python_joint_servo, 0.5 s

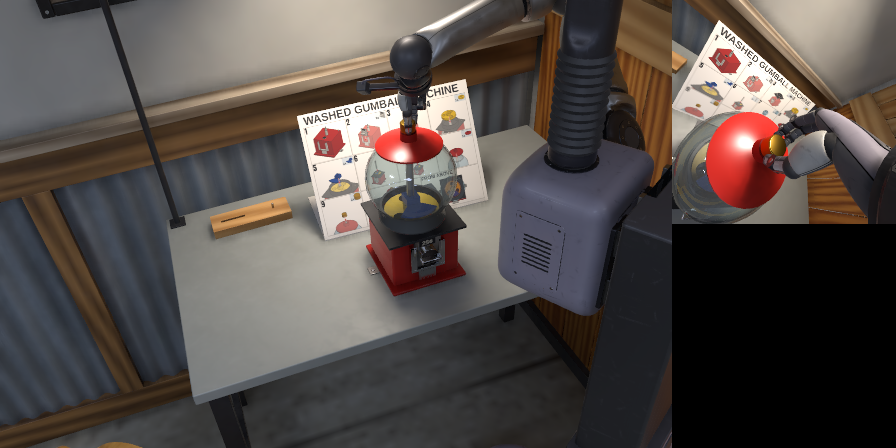R joints 144 39 55 121 -85 -94 123, 432 -143 1110, 0 1 -100, 56 -83 -1, 21, tips 14 21 104, 21 56 105, 5 53 105, -9 36 47. Torso joints 795. Base. Camera -234 697 1715, 58 -53 -61, -73 -67 -11
arm.servo_j([2.511, 0.687, 0.957, 2.111, -1.481, -1.649, 2.143])
arm.gripper.move(0.021)
arm.move_thumb(0.014, 0.021, 0.104)
arm.move_index(0.021, 0.056, 0.105)
arm.move_middle(0.005, 0.053, 0.105)
arm.move_ring(-0.009, 0.036, 0.047)
torso.move(0.795)
base.move(0.000, 0.000, 0.000)

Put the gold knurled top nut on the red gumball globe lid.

arm.servo_j([2.579, 0.270, 0.632, 1.727, -0.862, -1.712, 2.708])
arm.gripper.move(0.006)
arm.move_thumb(0.016, 0.036, 0.100)
arm.move_index(0.019, 0.045, 0.102)
arm.move_middle(0.005, 0.048, 0.103)
torso.move(0.796)
